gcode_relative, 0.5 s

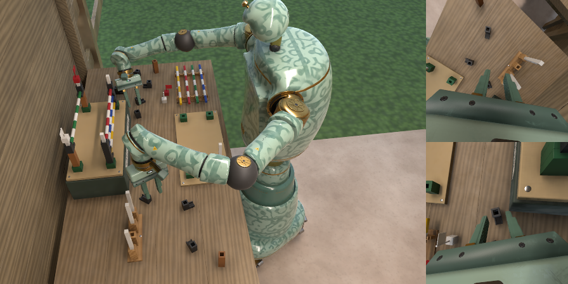R 605 -240 70, -14 49 -86, 96 28 1, 38. L 516 380 240, -7 13 -99, 92 40 -1, 30. Base. Camera 422 1055 1188, -9 -67 -74, -99 14 0

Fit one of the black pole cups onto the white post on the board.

T2 G91 G1 X67.6 Y62.2 Z-12.1 A-2.0 B-0.8 C-19.1 S30.3
